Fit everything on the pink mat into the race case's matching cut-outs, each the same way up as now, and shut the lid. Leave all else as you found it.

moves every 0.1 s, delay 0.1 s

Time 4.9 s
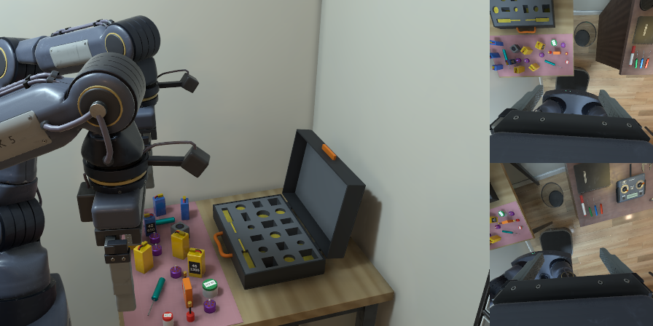C528 R466606374500600500512500401110e393575372 L456617459503600501524500403103e389577497

L484530545502481494460
L484530545503479493467
L483531544503478493500
L483532545504477493500
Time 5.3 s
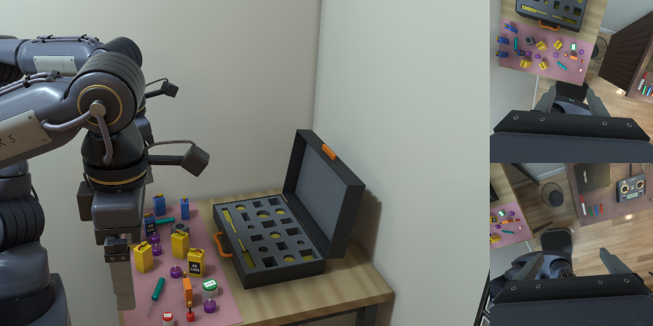C528 R466606374500600500512500401110e393575372 L450631478512599507551500414056e373580508

L483532545505476494500
L483533545506476494500
L483533544506476494500
L483535544507475495500
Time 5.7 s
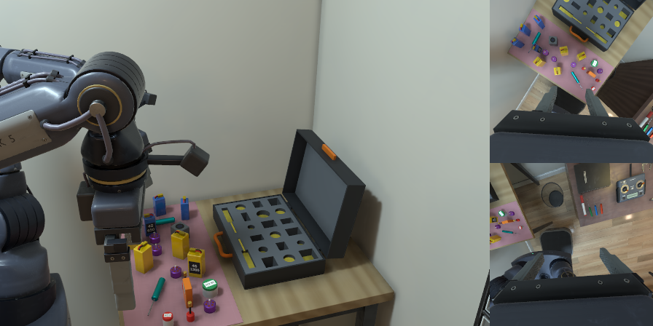C528 R466606374500600500512500401110e393575372 L444643494516597518575500434056e363582511

L483535543507475496500
L484536541508476496500
L484537540508476497500
L483540539508477498500
